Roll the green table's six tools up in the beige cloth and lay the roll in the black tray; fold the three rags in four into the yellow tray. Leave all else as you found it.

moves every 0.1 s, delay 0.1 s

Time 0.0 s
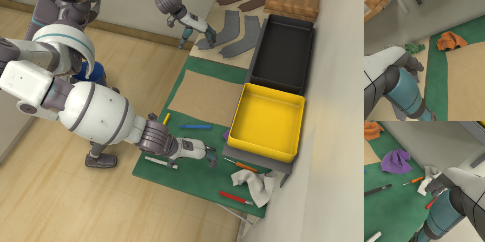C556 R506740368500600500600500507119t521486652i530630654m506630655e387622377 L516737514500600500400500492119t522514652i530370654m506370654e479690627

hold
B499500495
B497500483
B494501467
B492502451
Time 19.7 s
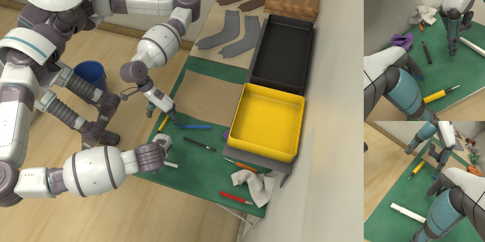C556 R478767388500600499534500594074t522493653i521622655m508554593e364712339 L478767434500600500406500535076t522508653i521378655m509446593e506708547

Rt500501500i500499500 L500501501t500501500i500499500m500499500
Rt500505501i501494501m500500498 Lt500497500i500501500
Rt500502500i500498500m501500500 Li500500499m500500501
Rt500503500i500498500m500500499
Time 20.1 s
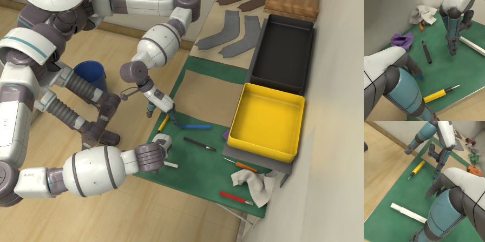C556 R478767388500600499534500594069t522497654i522618655m509554592e364712339 L478767435500600500406500535072t522505654i521381655m508445593e506708547

Rt500498499i500502499m500500501
Rt500499500i500500499 Lt500493501i500507501m500500497
Ri500502500 Lt500500499i500499500m500501500
R500501500t500503500i500498500 Lt500499500i500503500m500501500
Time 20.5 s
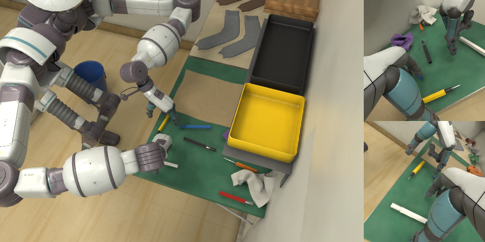C556 R478767388500600499534500594070t522496654i522619654m509554593e364712339 L478767435500600500406500535066t522501654i521384655m509446591e506708547

Rt500502500i500496501 Lt500504499i500498499m500500502
Rt500499500i500499500 Lt500499500i500501500
Rt500501500i499500500 Lt500495501i500503501m500499500
Rt500503500i500498500 Lt499500500i500501500
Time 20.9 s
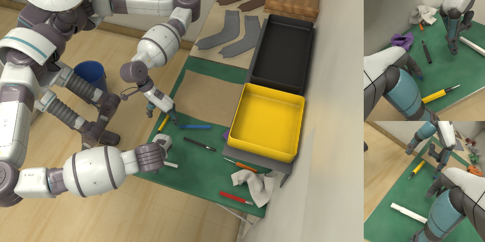C556 R478767388500600499534500594069t522496654i521617655m509554593e364712339 L478767435500600500406500535067t522502654i521384655m508446593e506708547

Rt500499500i500501500 L500501500t500498500i500502500
R499501500t499501500i500498500 Lt500499499
Rt499499500i500501500
Rt500507501i500494501m500500499 Lt500501500
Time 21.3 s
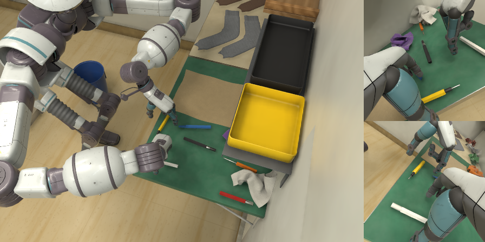C556 R478768388500600499534500594066t521498654i521616655m509554593e364712339 L478768435500600500406500535064t522500653i521385655m508445593e506708547

Rt500500499i500499500m500500501 Lt500495501i500507501m500500499
Rt500502499m500500501 Lt500499500i500501500m500500501
Rt500497499i500503499m500500501 Lt500494500i500503500m500500499
Rt500505500i500495500m500500498 Lt500491500i501505500m500500496
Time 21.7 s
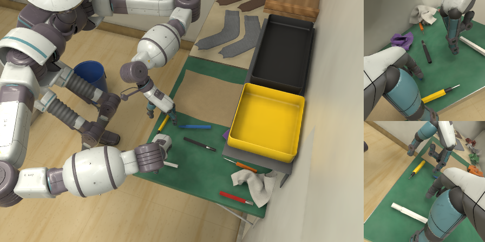C556 R478768388500600499534500594064t521500653i521614655m509554593e364712339 L478767435500600500406500535060t522497654i521388655m508445593e506708547

Rt500501500i500500499m500500499 Lt500502499i500497499m500500501
Rt500506500i500497500m500500499 Lt500499500i500501500m500500501
Rt500501500i500501500m500500501 Lt499503499i499497499m500500503
Rt500504500i500496500 L501501500t500498500i500502500
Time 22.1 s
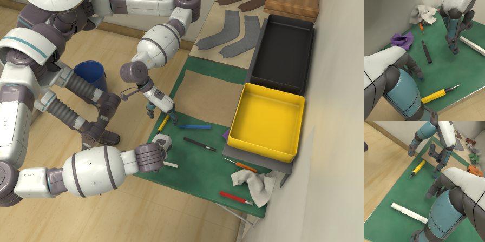C556 R478768388500600499534500594059t521504653i521612655m509554592e364712339 L478767435500600500406500535057t522495653i522389655m508445592e506708547

R500501500i500496500 Lt500497500
Rt500501500i500500499 L500501501t500499500i500501500
Rt500501500i500499500 Lt500497500i500502500
Rt500505500i500495500m500500499 Lt500494500i500506500m500500497
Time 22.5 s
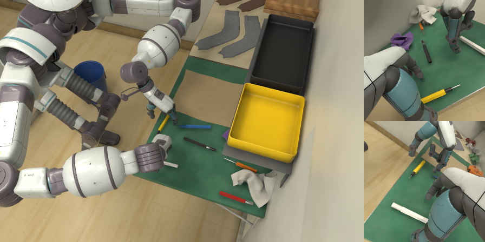C556 R478768388500600499534500594056t522506653i521610654m509554593e364712339 L479768435500600500406500535054t522493653i522391655m509445593e506708548

Rt500501500i500497500m499500500 L500501500t500498500i500501500m500501500
R500501500t500503500i500498500m499500500 Lt500498500i500501500m500501500
Rm500500501 Lt500501500i499500500m500500502
Rt500501500i500497499m501500500 Lt500499500i500501500
